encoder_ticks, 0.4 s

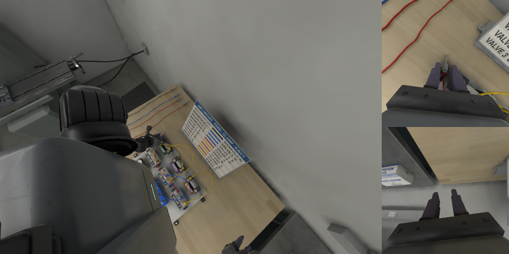R joints -49 22 -5 130 7 -37 4, 298 -275 215, 68 1 -73, -18 97 -16, 31. L joints -37 47 -55 93 55 -28 -99, 91 401 36, 52 32 -79, 66 -74 14, 27. Torso joints 738. Base. Head 68 69. Camera 181 52 965, 13 34 -93, 93 -37 0
1490,2303,1989,3525,2127,1622,2095,31,1623,2586,1421,3101,2678,1728,922,27,738,0,0,2048,2821,2831

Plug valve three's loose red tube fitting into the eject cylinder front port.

1488,2304,1991,3529,2127,1619,2097,31,1633,2573,1423,3079,2672,1724,916,0,736,0,0,2048,2821,2831
